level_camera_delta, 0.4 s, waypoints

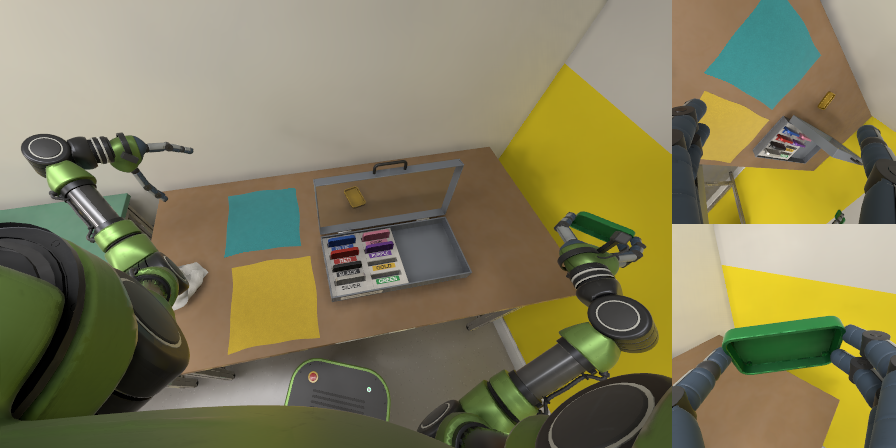R 569 511 302, 70 18 69, 72 -11 -69, 91, tips 0 -55 145, 12 57 146, -12 49 147. L -447 566 520, 50 84 21, 53 -49 69, 126, tips 0 75 145, 12 -74 147, -12 -74 147. Base. Camera 1749, 0 85 53, 100 0 0

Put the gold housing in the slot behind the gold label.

R500500500500500500485t500510501i500486501m500498500 L578513543524534507500t500496501i500504501m500504501 B500500500
